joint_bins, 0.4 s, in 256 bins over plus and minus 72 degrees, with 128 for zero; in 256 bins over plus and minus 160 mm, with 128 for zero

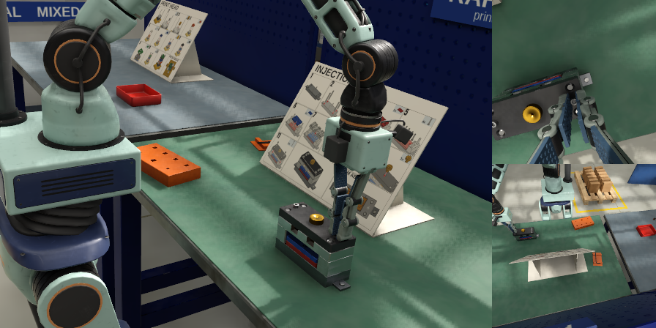R joints 19 37 -34 106 29 46 -66, 364 -339 108, 0 1 -100, -4 -100 -1, 9. Torso joints 431. Base. Camera -236 -913 548, 52 76 -39, 84 -54 8

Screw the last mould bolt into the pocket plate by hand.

115 135 109 129 146 133 197 12 129 128 128 128
